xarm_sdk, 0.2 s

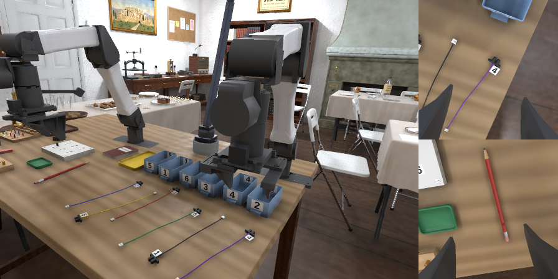R 398 -296 917, -1 4 -100, 6 100 4, 75. L 396 296 910, 0 0 -100, 0 100 0, 75. Camera 839 416 1153, -86 -41 -31, -44 89 4
right.set_servo_cartesian([397.7, -295.9, 917.2, 177.5, -1.0, 176.4])
right.set_gripper_position(850)
left.set_servo_cartesian([396.3, 296.3, 910.0, -179.9, 0.1, 180.0])
left.set_gripper_position(850)

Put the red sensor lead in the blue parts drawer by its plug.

left.set_gripper_position(816)
